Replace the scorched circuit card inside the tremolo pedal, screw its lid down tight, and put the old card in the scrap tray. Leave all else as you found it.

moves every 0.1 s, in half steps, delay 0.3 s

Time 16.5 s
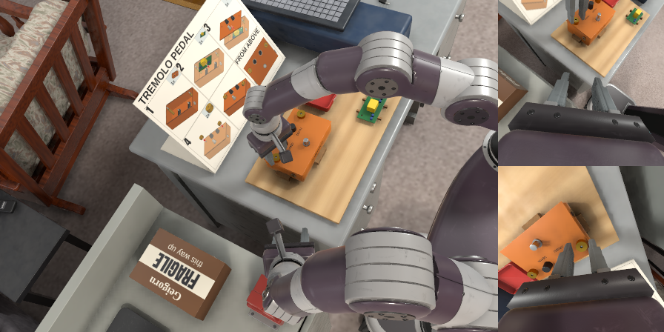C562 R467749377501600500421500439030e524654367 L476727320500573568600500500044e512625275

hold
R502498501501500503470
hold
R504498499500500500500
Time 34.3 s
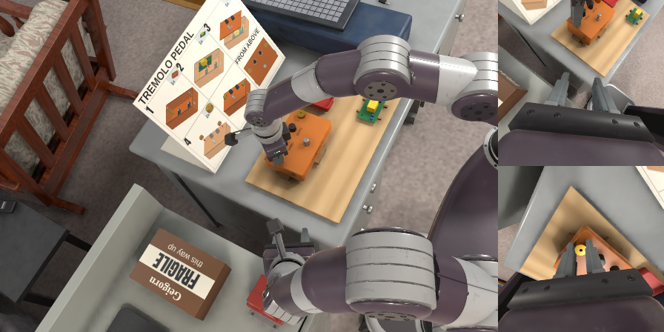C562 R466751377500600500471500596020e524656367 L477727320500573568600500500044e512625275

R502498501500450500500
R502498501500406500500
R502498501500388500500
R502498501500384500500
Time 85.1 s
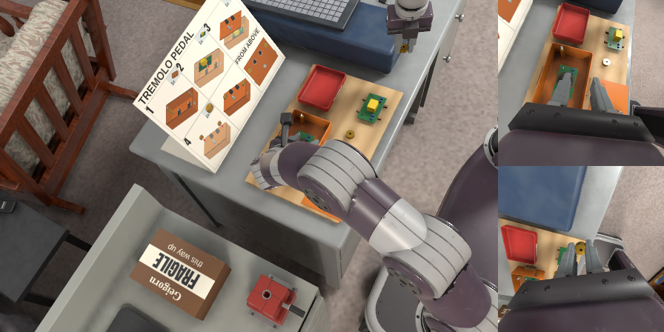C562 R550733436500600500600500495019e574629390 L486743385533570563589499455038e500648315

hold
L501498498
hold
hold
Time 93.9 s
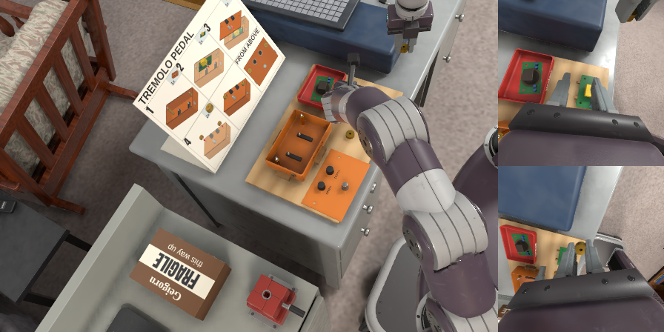C562 R551733436500600500600500495019e574629390 L527746417533571563588500453041e523655335

hold
hold
hold
hold
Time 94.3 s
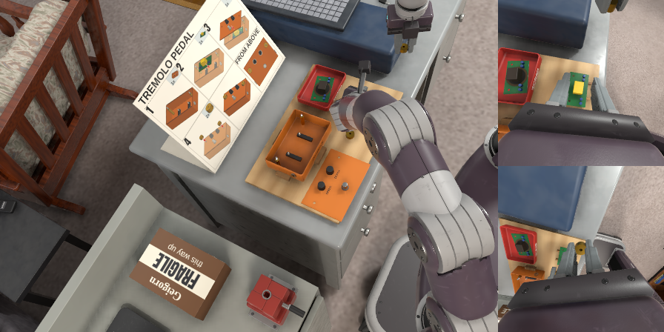C562 R550733436500600500600500495019e574629390 L532747414535569563587501451041e525654334

hold
L503512499
L504528501500500500497
L504534501
L502536501500500500496
L501528503
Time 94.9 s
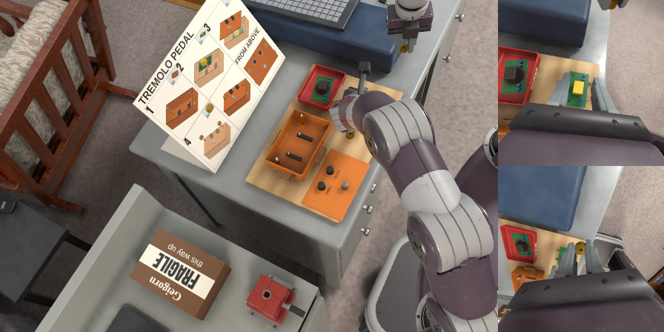C562 R551733436500600500600500495019e574629390 L532749414536569563587500450041e525655334

L504520501
L503510499
L501502498
hold
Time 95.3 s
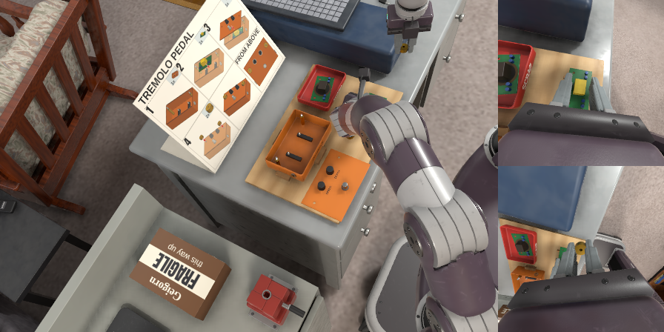C562 R551733436500600500600500495019e574629390 L532756415536570562587500450034e524661337

L501498498500500500466
hold
hold
hold
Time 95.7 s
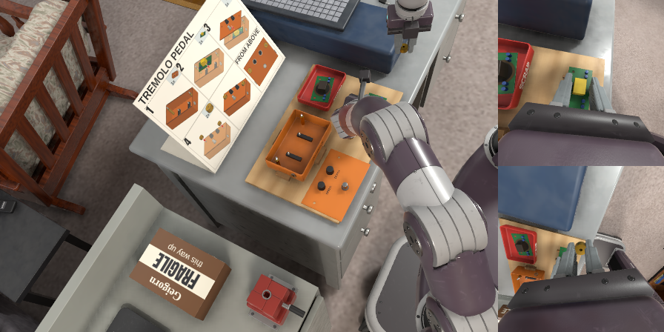C562 R551733436500600500600500495019e574629390 L532758415536570562587500450034e524662338

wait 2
L501476498
L499452497
L490430492
L478422486
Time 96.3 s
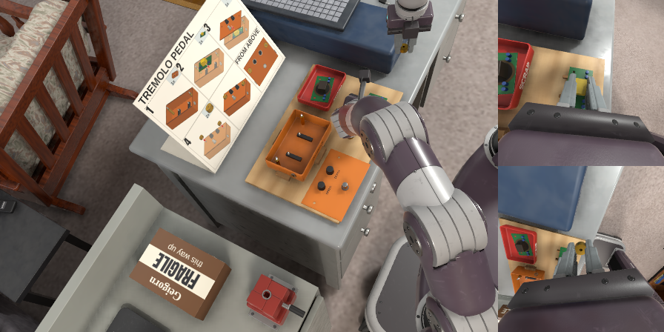C562 R551733436500600500600500495019e574629390 L532757415536570562587500450021e524662338

L449444471
L423474459
L412492455
L408498454
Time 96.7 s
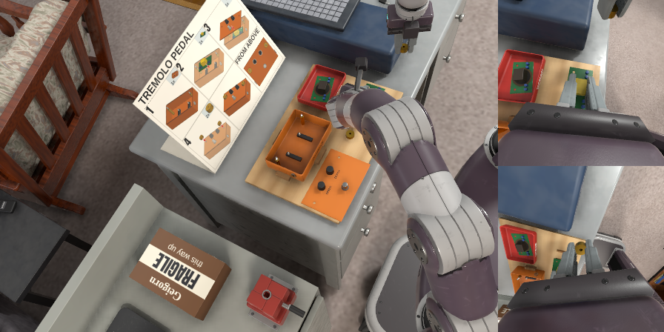C562 R551733436500600500600500495019e574629390 L528743413535569563587500450021e524652333

L409500452
L409500452
L408498454
L412502455
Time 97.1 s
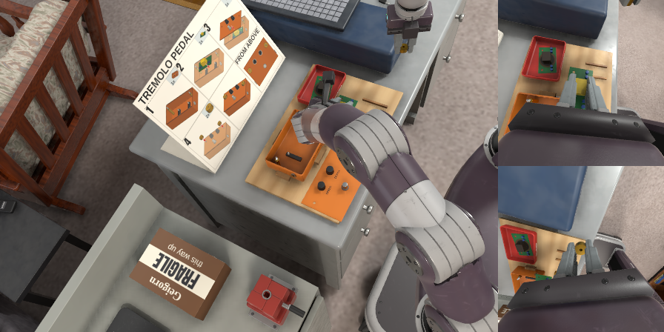C562 R550733436500600500600500495019e574629390 L509741404536569562587500450021e514650327

L421506459499500502500
L436514466
L464530481
L488544491
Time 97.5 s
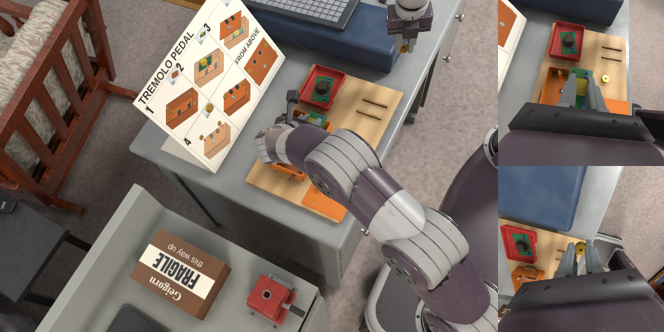C562 R550733436500600500600500495019e574629390 L490741395536569562587500450021e503652321

L497544497
L499536497
L501520496
hold
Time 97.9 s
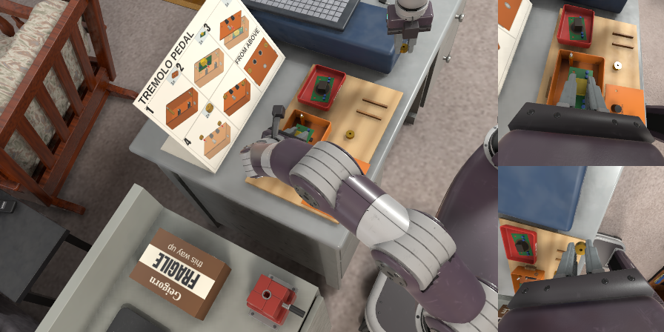C562 R551733436500600500600500495019e574629390 L483749391536570562586500450021e497658320

hold
hold
L501498498
hold
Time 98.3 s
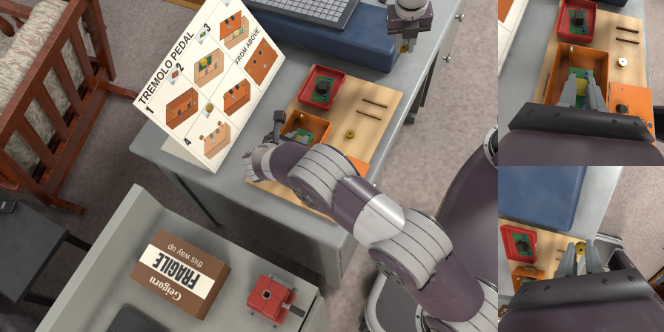C562 R551733436500600500600500495019e574629390 L483753391536570562587500450021e495662321

hold
L501498498
L500502500
L498506499
L499506497
L501508498
L501508498
L501508498
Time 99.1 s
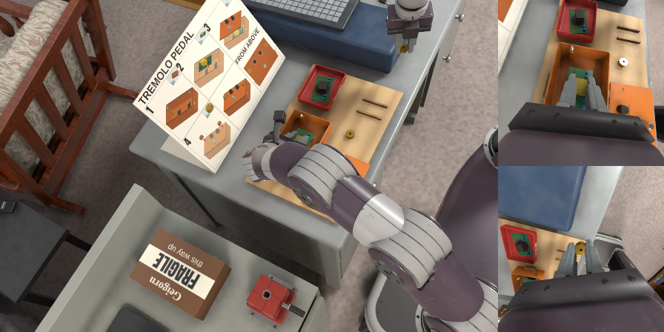C562 R551733436500600500600500495019e574629390 L483754392536570562587500450021e495663321

L501506498
L501506496
hold
hold
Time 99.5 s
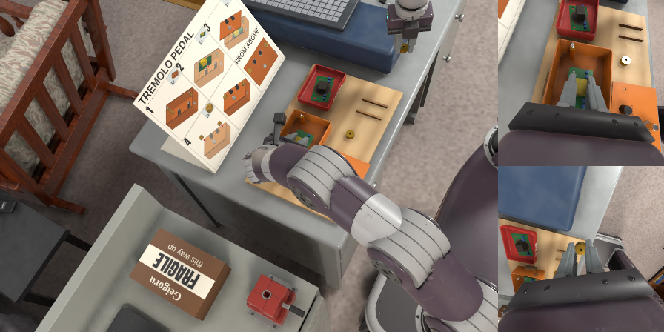C562 R551733436500600500600500495019e574629390 L483756392536570562587500450021e495664322

L501498498500500500500
hold
hold
hold
L501498498500500500513
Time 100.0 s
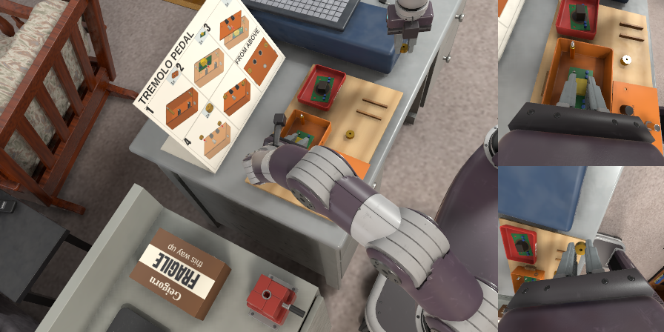C562 R550733436500600500600500495019e574629390 L482757392536569562587500450021e495665322

hold
hold
hold
L501492496
L500476494
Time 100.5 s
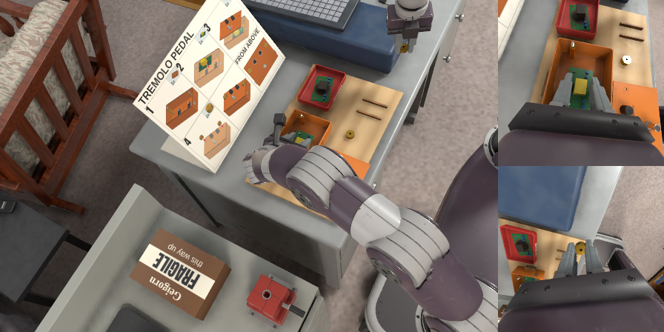C562 R551733436500600500600500495019e574629390 L482757392536569562587500450034e495665322

L502458488
L509440476500496500500
L523440459497492501500
L543466441497488501500
L557488431498484499500
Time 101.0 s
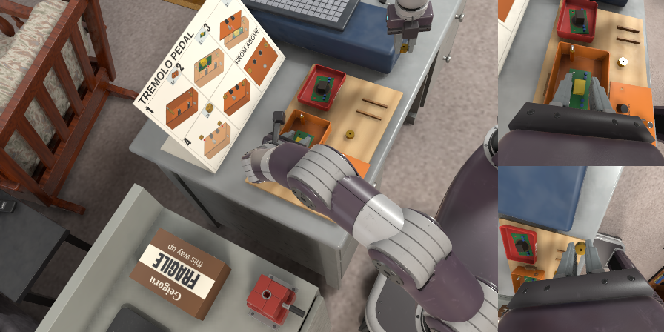C562 R550733436500600500600500495019e574629390 L483752391536569562587500450034e496661320

L561498426496482499500
L561502424496482499500
L561502424498482499500
L559506426497484501500
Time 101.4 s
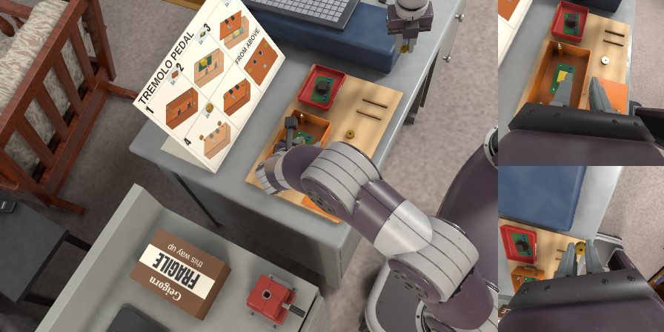C562 R551733436500600500600500495019e574629390 L490744379529570565591501459034e503647313

L551514435496484501500
L537524452496484499504
L521534471496488499500
L509530488498494499500
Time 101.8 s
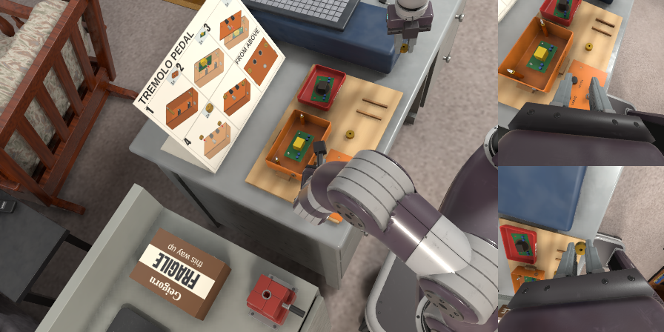C562 R551733436500600500600500495019e574629390 L503744363519572567596501472034e512639304

L501516496
hold
hold
hold
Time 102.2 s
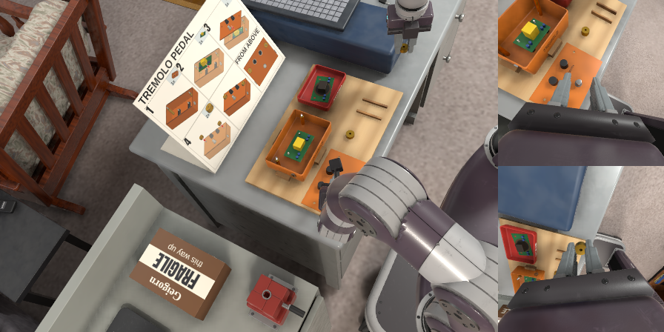C562 R550733436500600500600500495019e574629390 L508750357513573567598500481038e514642303

hold
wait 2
L504516508
L505534517500500500490
L505536517
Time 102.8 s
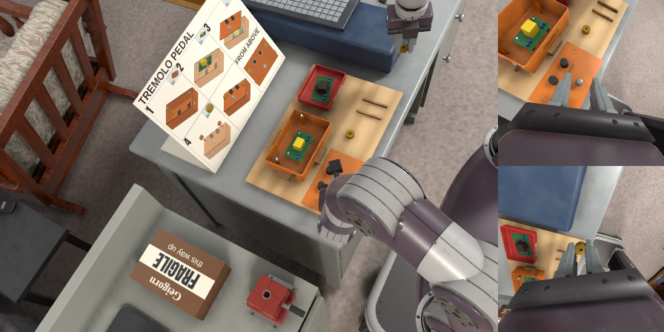C562 R550733436500600500600500495019e574629390 L507751357513573567598500481038e514642304

L503526514
L504514506
hold
L501498498
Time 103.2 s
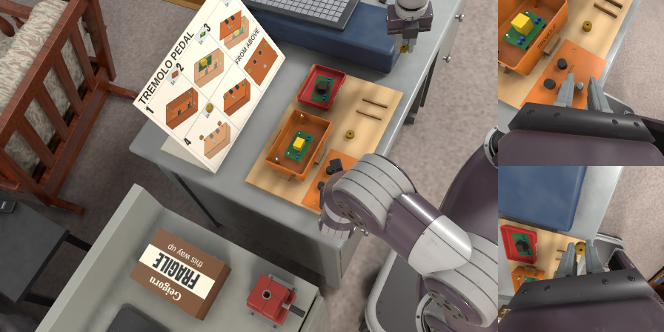C562 R550733436500600500600500495019e574629390 L508758360513573567598500481028e512647308

L500498500500500500472
hold
L501498498
hold
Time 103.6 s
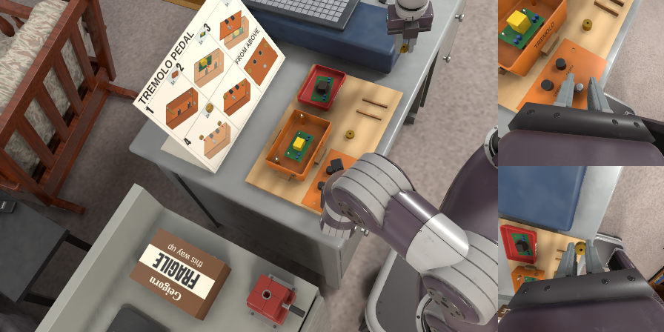C562 R551733436500600500600500495019e574629390 L508759361513573567598500481028e512649309

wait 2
L501476496
L501448496
L498420499
L493408508502500501500
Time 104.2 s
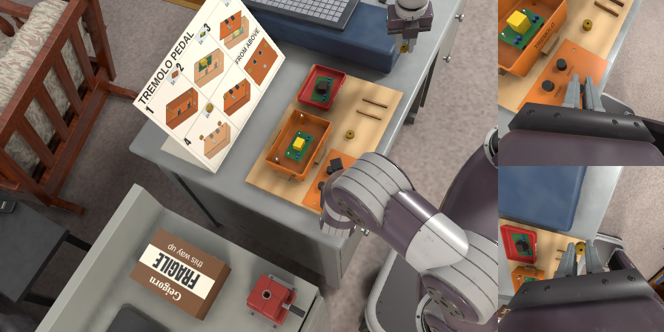C562 R551733436500600500600500495019e574629390 L508759361513573567598500481012e512649309

L472432537
L448468568
L434490582
L434494582502498501500
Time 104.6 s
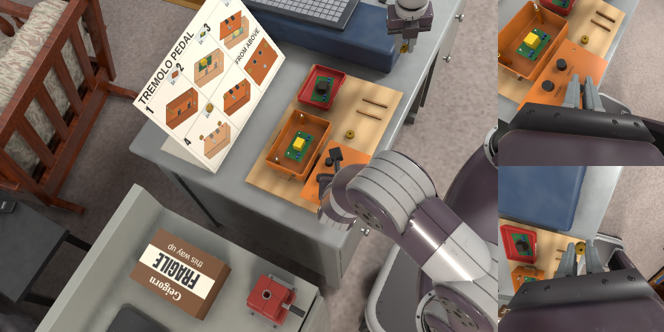C562 R551733436500600500600500495019e574629390 L508744362512573567598500482012e518637303

L439494576
L446496568
L465508543501498503500
L485518518
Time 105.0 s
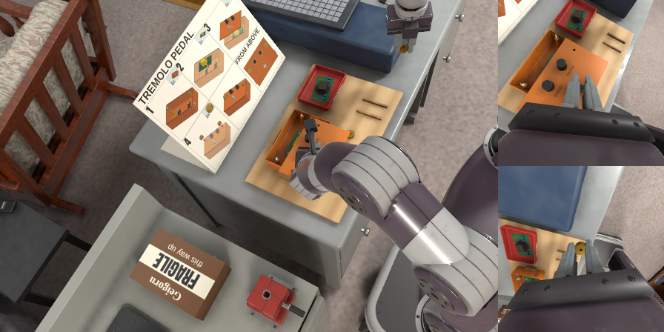C562 R550733436500600500600500495019e574629390 L495741378514574566598499481012e512640311

L494512504
L498502499
hold
hold
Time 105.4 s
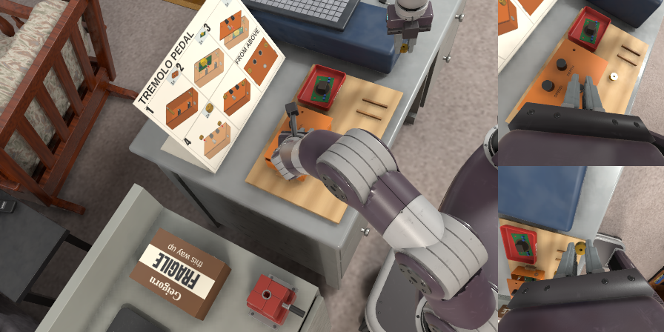C562 R550733436500600500600500495019e574629390 L487744389513574566598499482012e507646317

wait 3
L501498498
L501502498
L499506497
L499506497
L501506498
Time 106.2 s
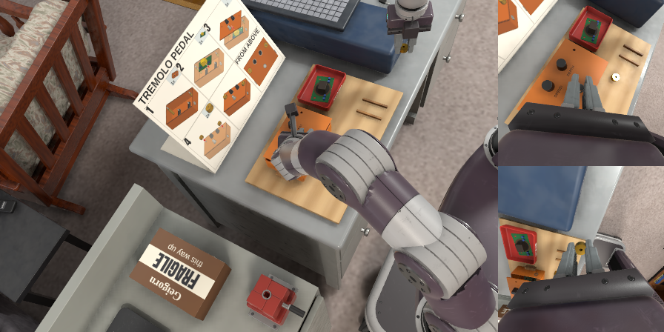C562 R551733436500600500600500495019e574629390 L487744389512574567598500482012e507646317

L501506498
L501506498
L501506498
L501506496
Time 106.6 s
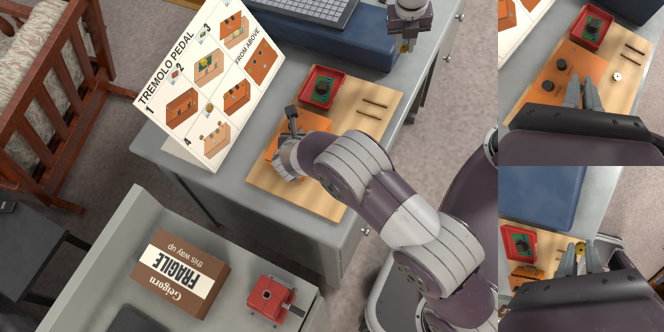C562 R550733436500600500600500495019e574629390 L487746389512574567598499482012e506648318

L501506496
L501504498
hold
hold
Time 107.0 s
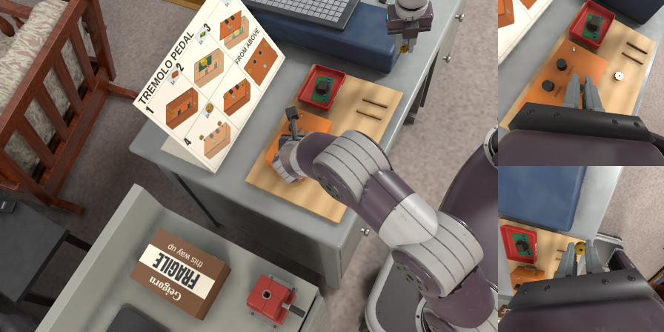C562 R551733436500600500600500495019e574629390 L487748389512574567598500482012e506649319

L501498498
hold
hold
hold
hold
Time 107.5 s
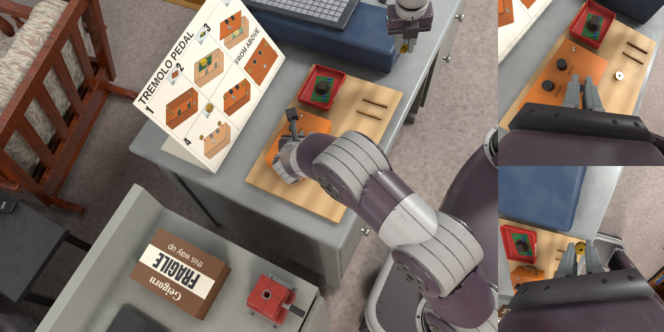C562 R551733436500600500600500495019e574629390 L487749389512573567598499482012e506650319

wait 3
R497498497 L501496498500500500522
R481500489500492500500 L501498498
R461500479500482500500 L499496496
R435502468500474500500 L499486485
R414504460500468500500 L496470471
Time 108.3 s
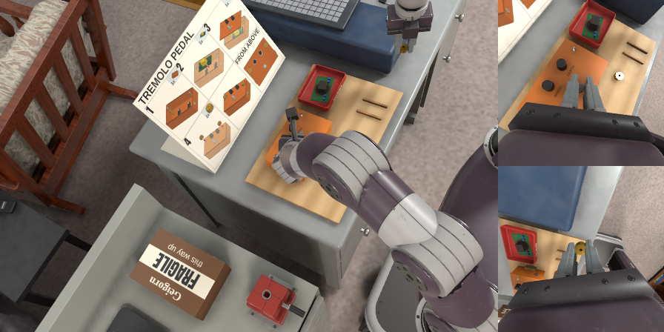C562 R550733436500600500600500495019e574629390 L487748389513573567598499482030e506650319

R407506456499464502500 L493454449
R407506456499464502500 L492448429
R407506456501464503500 L491458414500500500500
R406506455501464503500 L489472407
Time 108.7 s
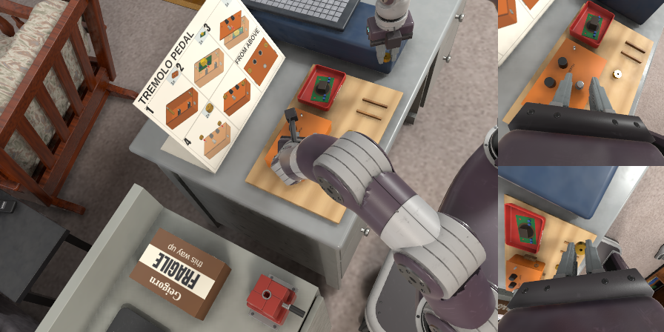C562 R537734430501600500599499514019e567631388 L486745386512573567598499483034e506647316

R406506455499464502500 L489480402
R407506458499464502500 L489482400
R409506458499464504500 L489482400
R412508460499464504500 L489482400
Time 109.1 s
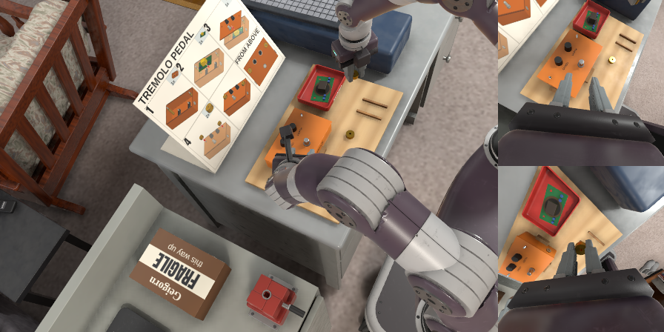C562 R516736421501600501592499540019e556634386 L484737369512573567599500483034e507637304

R424512464499468502500 L490482399
R438514471499472502500 L491484401
R451514478499478502500 L490484403
R464512483499482502500 L492484410
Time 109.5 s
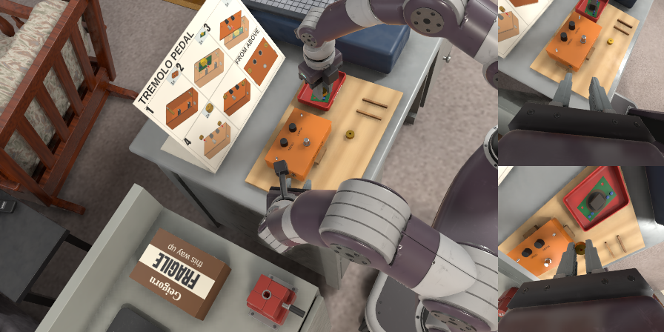C562 R496738413501600500577499563019e545641383 L481732348512573568599500483034e508632291

R482506491 L494488430
L496492452
R502498501 L500496477
hold
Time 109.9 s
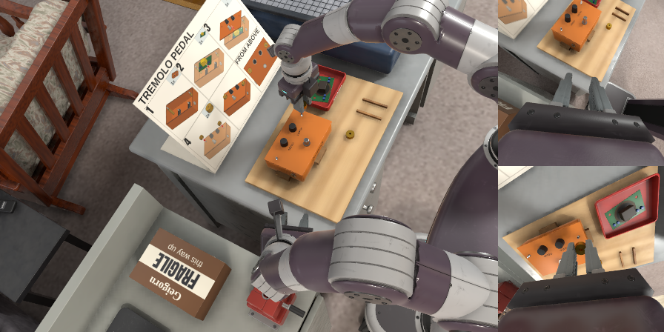C562 R485741407501600500565500576019e537647382 L478729327512572568599500483034e509628279

L501498498
hold
hold
hold
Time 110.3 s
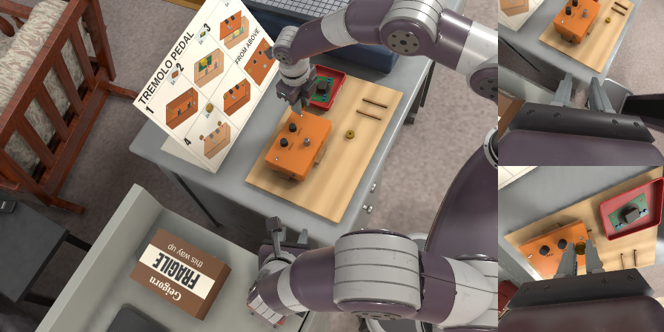C562 R484741407500600500564500576019e537647381 L478728321512573568599500483034e509628276

hold
L502498501
R504498501 L503498503
hold
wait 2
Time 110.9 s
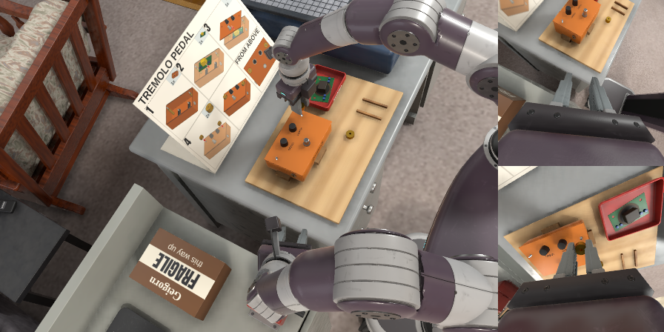C562 R484741407500600500564500576019e537647382 L477728321512573567598499483034e509628276

R502518501
R502534501
R500534500
R500524500
R502516501
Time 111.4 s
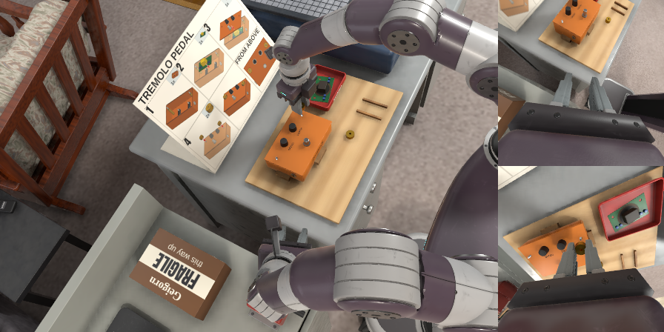C562 R484743407500600500564500576019e536648382 L478728321512573567598500483034e509628276

R503510499
R503508499
R502510501
hold
